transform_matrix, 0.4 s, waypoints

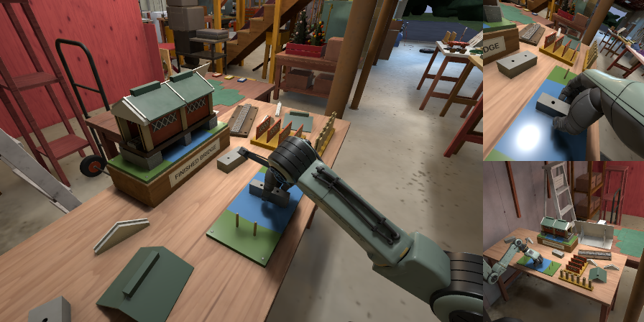R 495 -298 45, 25 -8 -96, -30 -95 0, 40, tips 20 27 148, 30 86 150, 8 86 150, -13 48 80. Base. Camera 476 200 508, 17 -79 -59, -97 -22 2
matrix: 0.920 -0.302 0.251 0.495 -0.292 -0.953 -0.077 -0.298 0.262 -0.002 -0.965 0.045; gripper: 0.040; thumb: 0.020 0.027 0.148; index: 0.030 0.086 0.150; middle: 0.008 0.086 0.150; ring: -0.013 0.048 0.080
base: 0.000 0.000 0.000

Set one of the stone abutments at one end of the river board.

matrix: 0.920 -0.302 0.251 0.501 -0.292 -0.953 -0.077 -0.304 0.262 -0.002 -0.965 0.094; gripper: 0.052; thumb: 0.020 0.019 0.148; index: 0.030 0.093 0.150; middle: 0.008 0.093 0.150
